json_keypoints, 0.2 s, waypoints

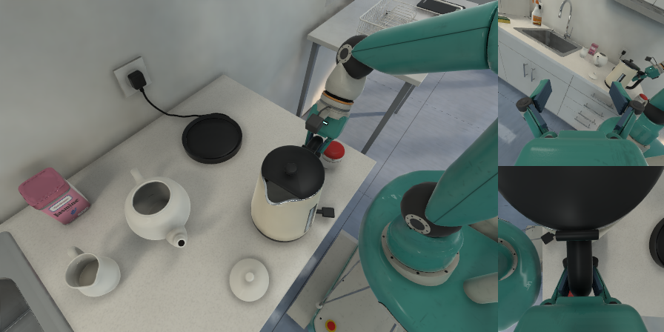R 129 -453 1035, 46 5 -89, 9 -100 -1, 2. L 388 60 1153, 37 -92 -11, -86 -38 33, 96. Camera 460 -349 1498, -43 -36 -83, -65 76 1
{"right": {"points": [73.4, -459.0, 1141.0, 127.6, -442.3, 1034.7, 129.6, -464.0, 1034.5]}, "left": {"points": [343.7, 170.7, 1165.7, 338.0, 37.7, 1171.9, 438.2, 82.1, 1134.0]}}

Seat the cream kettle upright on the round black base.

{"right": {"points": [70.9, -461.9, 1169.1, 127.8, -446.5, 1064.1, 129.6, -466.6, 1064.1]}, "left": {"points": [343.4, 171.9, 1165.8, 337.6, 38.9, 1172.1, 437.9, 83.3, 1134.3]}}
